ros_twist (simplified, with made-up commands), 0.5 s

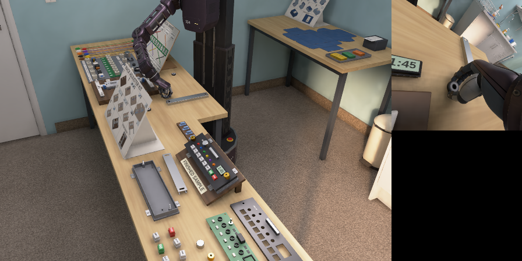R 424 34 773, 0 0 -100, -50 86 0, 22, tips 12 21 104, 20 55 106, 4 55 105, -8 33 49, -17 32 45. Base. Camera 1732 1240 1707, -66 -50 -55, -60 80 0

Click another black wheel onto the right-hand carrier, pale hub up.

twist: {linear: {x: -0.001, y: -0.003, z: 0.048}, angular: {x: 0.00, y: 0.00, z: 0.00}}
gripper: {position: 0.007}
thumb: {thumb_x: 0.000, thumb_y: 0.000, thumb_z: 0.000}
index: {index_x: 0.000, index_y: 0.000, index_z: 0.000}
middle: {middle_x: 0.000, middle_y: 0.000, middle_z: 0.000}
ring: {ring_x: 0.000, ring_y: 0.000, ring_z: 0.000}
little: {little_x: 0.000, little_y: 0.000, little_z: 0.000}
cmd_vel: {linear: {x: 0.000, y: 0.000}, angular: {z: 0.000}}
